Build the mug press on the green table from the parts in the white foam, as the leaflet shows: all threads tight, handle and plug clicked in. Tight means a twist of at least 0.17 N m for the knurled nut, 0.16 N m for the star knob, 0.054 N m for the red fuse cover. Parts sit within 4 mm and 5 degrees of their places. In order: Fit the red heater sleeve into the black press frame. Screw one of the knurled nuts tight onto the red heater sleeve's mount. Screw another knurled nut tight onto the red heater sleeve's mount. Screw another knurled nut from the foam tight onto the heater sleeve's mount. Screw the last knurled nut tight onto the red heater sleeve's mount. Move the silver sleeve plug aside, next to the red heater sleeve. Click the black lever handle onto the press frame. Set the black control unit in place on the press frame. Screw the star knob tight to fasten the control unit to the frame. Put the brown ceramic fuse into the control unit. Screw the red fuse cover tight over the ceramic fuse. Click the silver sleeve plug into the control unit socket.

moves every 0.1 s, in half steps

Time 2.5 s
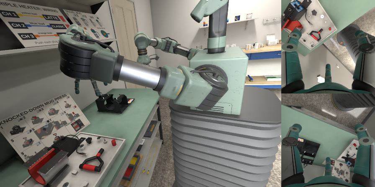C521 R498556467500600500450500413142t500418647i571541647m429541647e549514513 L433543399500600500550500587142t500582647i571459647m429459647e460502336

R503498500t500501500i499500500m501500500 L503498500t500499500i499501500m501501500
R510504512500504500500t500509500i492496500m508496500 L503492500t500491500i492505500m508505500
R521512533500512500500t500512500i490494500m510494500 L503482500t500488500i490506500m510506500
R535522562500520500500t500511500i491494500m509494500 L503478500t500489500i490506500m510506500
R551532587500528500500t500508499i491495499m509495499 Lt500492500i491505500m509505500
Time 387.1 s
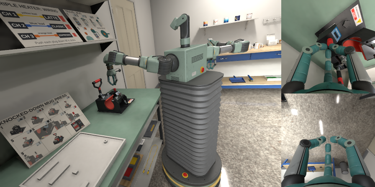C521 R676594603500600500442500581014t500485647i513508646m487507646e705542539 L419588563500600500588500453008t500512646i511494646m489494646e448521499

Lt500502500i501499501m499499501 B519464499
Lt500501501 B523456499
B527450499
B529446499
B531443499
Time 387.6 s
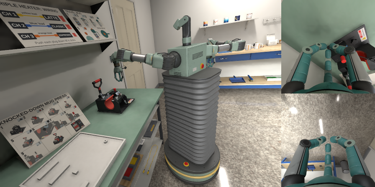C521 R688595631500600500442500582014t500485647i513508646m487507646e716542564 L431588592500600500588500453010t500513647i511493646m489493646e458521525

B531441499
B531440499
B531442499
B529445499
L498498496 B527450499
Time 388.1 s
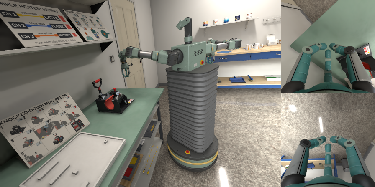C521 R703596663500600500442500582014t500485647i513508646m487507646e731542596 L446588625500600500588500453010t500513647i511493646m489493646e472520557

B524456499
B520463499
B515472500
B510481500
B505490500
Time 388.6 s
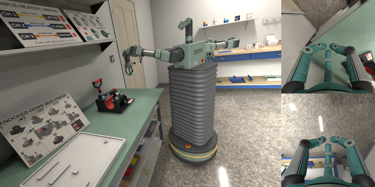C521 R710596680500600500443500582014t500485647i513508646m487507646e739541614 L453588642500600500588500452010t500513647i511493646m489493646e480520576

hold
hold
hold
hold
hold
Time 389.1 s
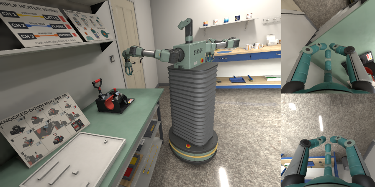C521 R710595679500600500443500582014t500485647i513508646m487507646e739542615 L453588642500600500588500452010t500513647i511493646m489493646e481521578

hold
hold
hold
hold
hold
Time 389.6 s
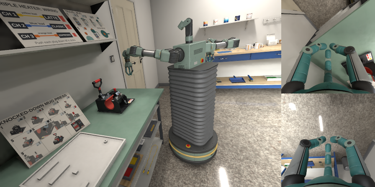C521 R710595679500600500443500582014t500485647i513508646m487507646e739542615 L453588642500600500588500453010t500513647i511493646m489493646e481521578

hold
L500498494500496500500
L502500477499474501500
L501500457496448502500
L501502436494420503500
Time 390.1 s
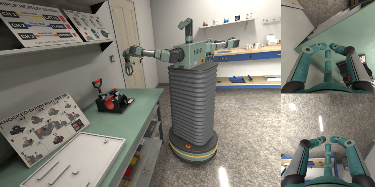C521 R710595679500600500442500582014t500485647i513508646m487507646e739542615 L453588638499600498595500469010t500513647i511493646m489493646e480520575

L501502422493400505500
L500502414492390506500
L503504411490386505500
L503504411490384505500
L502504412490384505500
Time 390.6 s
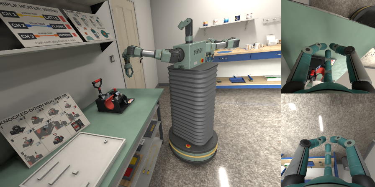C521 R710595679500600500443500582014t500485647i513508646m487507646e739542615 L453589622499600492592504539010t500513647i511493646m489493646e476519561

L500504411490384502500
L500504411490384496500
L500504411490384493500
L500504411491384492500
L500504411491384492500
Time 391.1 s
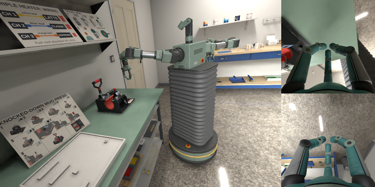C521 R710595679500600500443500582014t500485647i513508646m487507646e739542615 L453591602511599489524508597010t500513647i511493646m489493646e474521546

L500504411491384492500
L501504409491384492500
L500504408492384490500
L500504408495384490500
L500504408501384490500
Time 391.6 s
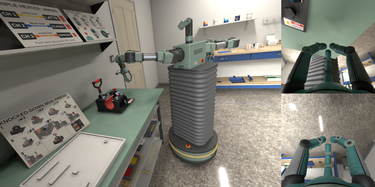C521 R710595679500600500443500582014t500485647i513508646m487507646e739542615 L453592583524597500444514581010t500513647i511493646m489493646e474527525

L503504408504386490500
L503504408505386488500
L504504409505384488500
L504504409505384488500
L504504409505384491500
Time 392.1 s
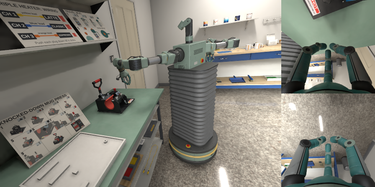C521 R710595679500600500443500582014t500485647i513508646m487507646e739542615 L454593565521595524403518513010t500513647i511493646m489493646e483537498

L507504409505384491500e581560387
L507504409508384494500e587568393
L507504412511384497500e594576402
L507504412511386499500e599576412
L507502412511386502500e599574427
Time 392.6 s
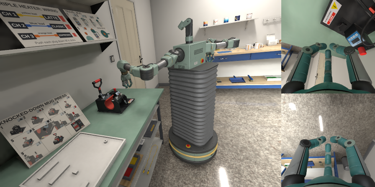C521 R710595679500600500442500582014t500485647i513508646m487507646e739542616 L454594546496592538426523437010t500513647i511493646m489493646e501551475

L509504413511384502500e599572439
L507504415511386502500e591566453
L506504425510398501500e575552465
L506502437509414502500e558540477
L504500460506444500500
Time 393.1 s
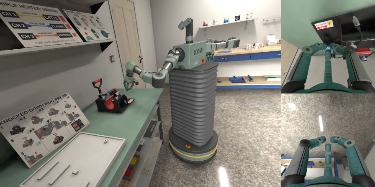C521 R710595679500600500443500582014t500485647i513508646m487507646e739542616 L454595531470590532482528406010t500513647i511493646m489493646e519564465

L501500482503472500500
L500500494
hold
hold
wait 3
L500498503
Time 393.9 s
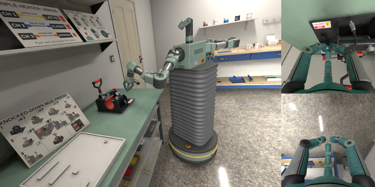C521 R710595679500600500443500582014t500485647i513508646m487507646e739541616 L454596529466589529494529404010t500513647i511493646m489493646e521566465

hold
hold
L501498501
hold
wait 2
L499498480499512501500
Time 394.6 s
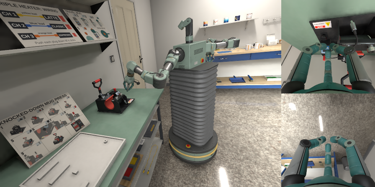C521 R710595679500600500443500582014t500485647i513508646m487507646e739541616 L454596529466589529494529404010t500513647i511493646m489493646e521565465

L497498459497524503500
L497500429497542506500
L496500410496556507500e543490477
L495500395496564507500e540482477
L494500397496564507500
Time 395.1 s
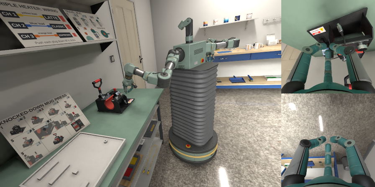C521 R710595679500600500443500582014t500485647i513508646m487507646e739541616 L453596515473589537465526410010t500513647i511493646m489493646e528564461

L492510428497550506500
L491522462497532506500
L494520489
hold
L499502501
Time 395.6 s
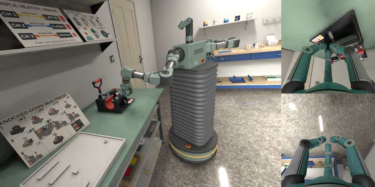C521 R710595679500600500443500582014t500485647i513508646m487507646e739541616 L452599506479589541444524421010t500513647i511493646m489493646e529561459

L500500500500500500500
L500498500
hold
Lt500503499i499501500m501501500
hold
Lt500503499
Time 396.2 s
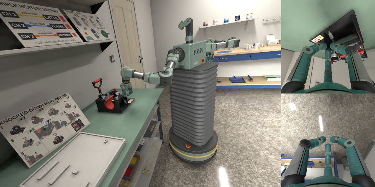C521 R710595679500600500443500582014t500485647i513508646m487507646e739541616 L452599506479589541444524421010t500515646i510494646m489494646e529561459

Lt500503499
Lt500503499
Lt500504499
Lt500504500
Lt500505500
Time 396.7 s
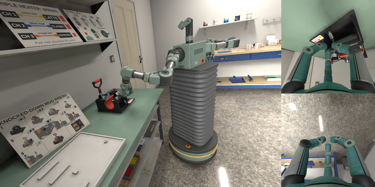C521 R710595679500600500443500582014t500485647i513508646m487507646e739541616 L452599506479589541444524421013t500520645i510494646m490494646e529561459

Lt500506501
Lt500506501
Lt500507501
Lt500506501
Lt500506500
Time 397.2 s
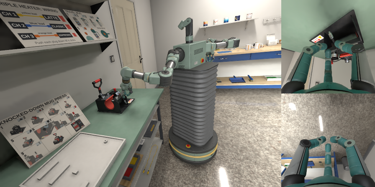C521 R710595679500600500443500582014t500485647i513508646m487507646e739541616 L452599506479589541444524421019t500530647i510494646m490494646e529561459

Lt500505500
L499502501
L495514506501504499500
L489530512503508497500
L482542516505510494500
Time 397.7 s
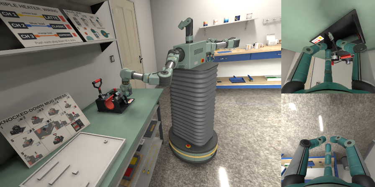C521 R710595679500600500443500582014t500485647i513508646m487507646e739541616 L451602508481588543442525422022t500534646i510494646m490494646e528562460

L481548518505510494500
L484544518e475516515
L489538517501504499500e484518512
L494532516e488518510
L496528516e493514507
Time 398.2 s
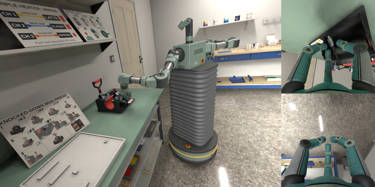C521 R710595679500600500443500582014t500485647i513508646m487507646e739542616 L448611511485588545440528425022t500534646i510494646m490494646e523565463

L498518511e495510506
hold
hold
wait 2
Lt500495500i496502500m504502500
hold
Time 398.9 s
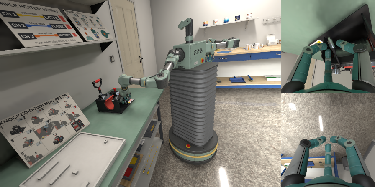C521 R710595679500600500443500582014t500485647i513508646m487507646e739541616 L448613513485588545440528425022t500534646i510494646m490494646e523566464

hold
Lt500495500i496502500m504502500
Lt500495500i496502500m504502500
Lt500495500
Lt500495500
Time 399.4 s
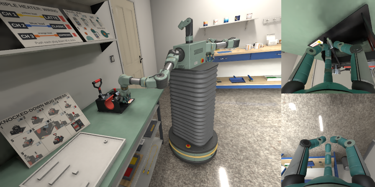C521 R710595679500600500443500582014t500485647i513508646m487507646e739541616 L448613513485588545440528425011t500526646i506497647m493497647e523566464

Lt500499500
Lt500490496i485508490m515508490
Lt500481490i474515479m526515479
Lt500474486i467518470m533518470
hold
